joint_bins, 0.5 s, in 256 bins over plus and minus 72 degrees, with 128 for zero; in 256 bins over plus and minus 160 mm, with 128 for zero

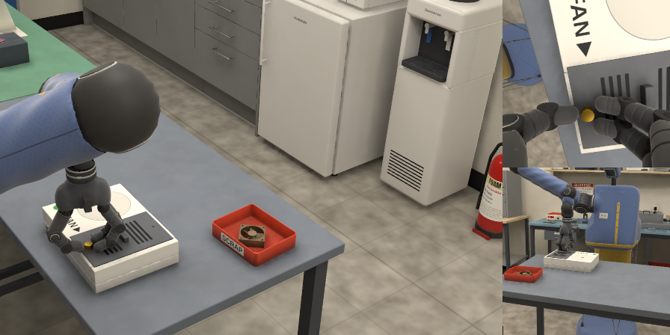R joints 129 42 -125 136 -66 14 -167, 544 -217 68, 0 -1 -100, 96 -26 0, 19, tips 0 -21 159, 15 20 160, -15 20 160. Torso joints 628. Camera 14 -1387 1020, 55 66 -51, 79 -62 5

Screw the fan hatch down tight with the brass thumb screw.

128 128 128 128 128 128 128 14 128 132 128 128 124 128 128 124 128 128
